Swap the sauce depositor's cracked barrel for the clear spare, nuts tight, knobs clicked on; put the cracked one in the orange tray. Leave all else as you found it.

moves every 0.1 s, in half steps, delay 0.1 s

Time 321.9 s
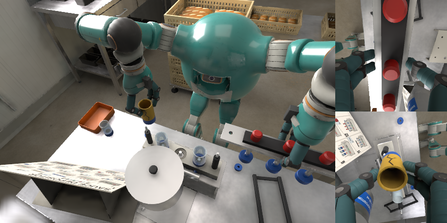C551 R462608345500600499566501575035t500474645i512526646m488527646e422571406 L556601296500600500457500410045t500531645i512469646m488469647e620567326

R398504574500524500500e452520596
R399510573501526502500e459522597
R400520570503526501500e467526594
R400530570502526499500
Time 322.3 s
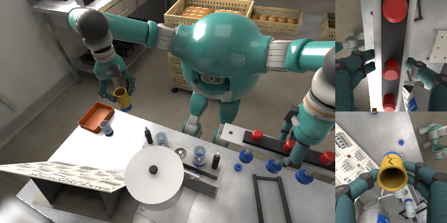C551 R443610359500600499578500563035t500474645i512526646m488527646e413576428 L556600296500600500457500410045t500531645i512469646m488469646e620567326

R403540568500524500500
R408550567501522502500
R412558563501520502500
R417568559500520500500
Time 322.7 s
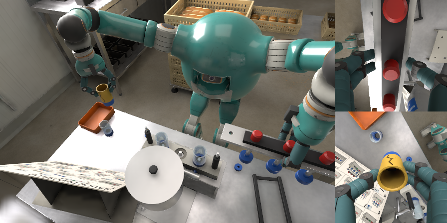C551 R422620374500600500587500548035t500474645i512526646m488527646e410583448 L556601296500600500457500410045t500531645i512469646m488469646e620567326

R420576557500520500500
R422580556500520500500
R423580553500520500500
R423580553498518501500
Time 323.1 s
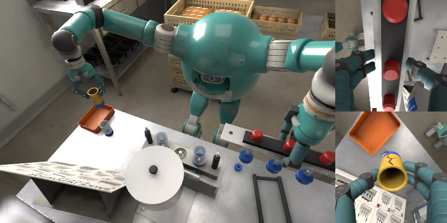C551 R402639388501600500594499533035t500474645i512526646m488527646e412587463 L556601296500600500457500410045t500531645i512469646m488469646e620567326

R426576551498518501500
R438562544501516502500e506510525
R454546531501512502500
R476524515
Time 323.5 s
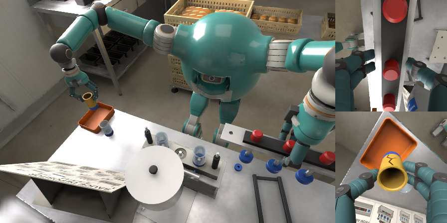C551 R389652397500600500597500523035t500474645i512526646m488527646e413589469 L556600296500600500457500410045t500531645i512469646m488469646e620567326

R493508507
hold
hold
R504522491
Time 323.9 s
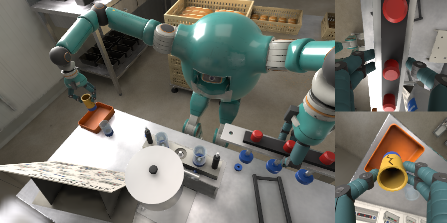C551 R387654399500600500598500522035t500474645i512526646m488527646e413589469 L556601296500600500457500410045t500531645i512469646m488469646e620567326

R507544484
R507564481
R505570485
R503562493
